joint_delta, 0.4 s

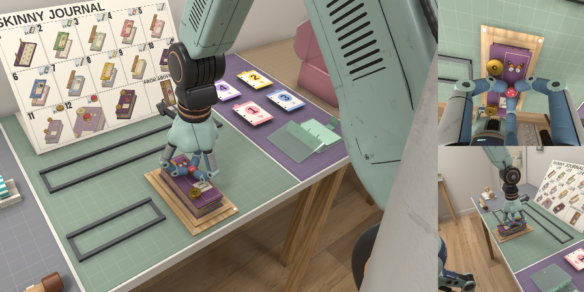R joints 5 29 117 1 25 104, 413 -38 46, 1 0 -100, -34 -94 0, 15, tips 0 -15 132, 14 7 132, -13 8 131. Torso joints 274. Base. Camera -40 278 582, 59 -50 -64, -59 -80 7

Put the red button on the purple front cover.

R500502501500498500509t500496500i504502500m496502500 B500500500
